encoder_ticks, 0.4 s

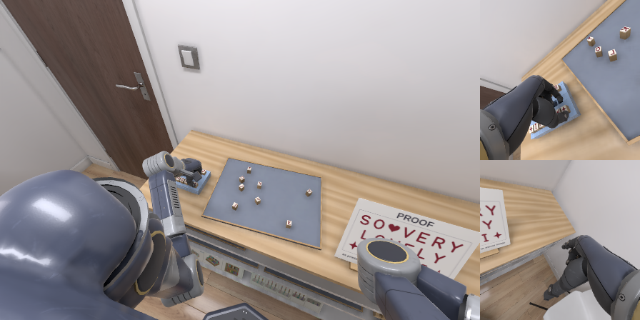R joints -13 59 71 127 -42 -99 -45, 334 -444 257, 0 0 -100, 68 -73 0, 72, tips 15 -12 123, 15 106 124, 6 44 75, -10 40 66, -22 39 60. L joints 26 11 24 98 19 -79 -39, 409 444 68, 0 0 -100, -98 -18 0, 12, tips 15 -27 124, 16 -67 126, 7 -43 72, -10 -40 65, -21 -39 59. Torso joints 640. Base. Head 32 47. Camera 100 43 701, 58 36 -73, 53 -85 0
1897,2714,2856,3497,1565,925,1531,72,15,-12,123,15,106,124,6,44,75,-10,40,66,-22,39,60,2340,2173,2326,3167,2263,1145,1603,12,15,-27,124,16,-67,126,7,-43,72,-10,-40,65,-21,-39,59,640,0,0,2048,2413,2583

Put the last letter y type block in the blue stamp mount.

1896,2714,2856,3497,1565,925,1532,72,15,-12,123,16,106,124,6,44,75,-10,41,67,-21,40,61,2243,2137,2247,3219,2277,1128,1627,13,15,-27,124,15,-66,126,6,-44,74,-10,-40,65,-21,-39,59,640,0,0,2048,2413,2584
